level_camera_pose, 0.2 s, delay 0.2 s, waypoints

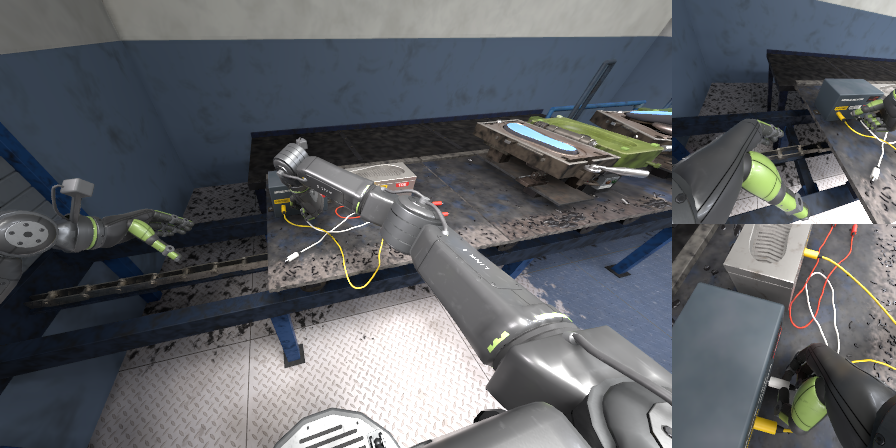R -110 439 554, -52 80 30, 85 52 9, 1, tips 16 35 106, 19 57 107, 7 45 63, -10 43 56, -22 42 51. L -355 371 364, 66 74 13, 29 -9 -95, 96, tips 15 12 123, 21 -106 124, 4 -106 125, -13 -107 122, -28 -104 102. Base. Camera 473, 0 67 75, 100 0 0
R473610388448580530585552509001t500500500i500500500m500500500r500500500l500500500 L411593341566574513529491405096t500500500i500500500m500500500r500500500l500500500 B500500500

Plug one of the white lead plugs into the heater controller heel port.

R472610391448580529585552510000t505524484i505477483m500500499l501499500 L411593341566574513528491405096 B500499500
